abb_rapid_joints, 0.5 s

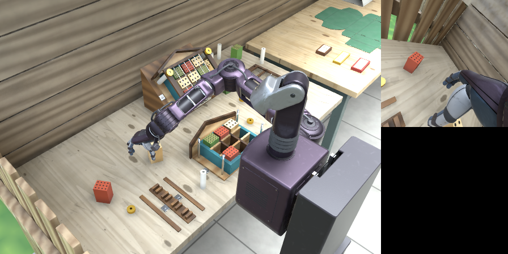R joints 98 13 -107 101 57 -61 77, 506 89 138, 0 -1 -100, 92 40 -1, 69, tips 13 -1 105, 20 80 105, 6 80 105, -8 34 55, -18 32 50. Torso joints 663. Base. Camera -238 599 1076, 52 -52 -67, -71 -70 0
MoveAbsJ [97.8,13.4,-106.9,101.2,57.4,-61.2,76.8], vmax, fine, tool0;
g_MoveTo 68.8;
Set_thumb [12.8,-1.4,104.6];
Set_index [19.6,79.7,105.1];
Set_middle [5.6,80.2,105.4];
Set_ring [-8.5,34.2,55.2];
Set_little [-18.1,32.4,49.8];
Set_torso [663.0];
Set_base [0.0,0.0,0.0];

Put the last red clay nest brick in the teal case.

MoveAbsJ [89.8,-7.8,-99.6,69.0,63.0,-56.7,55.4], vmax, fine, tool0;
g_MoveTo 69.0;
Set_thumb [12.9,-1.7,104.6];
Set_index [19.6,79.8,105.1];
Set_middle [5.5,80.2,104.9];
Set_ring [-8.5,34.2,55.1];
Set_little [-17.4,32.9,49.7];
Set_torso [664.8];
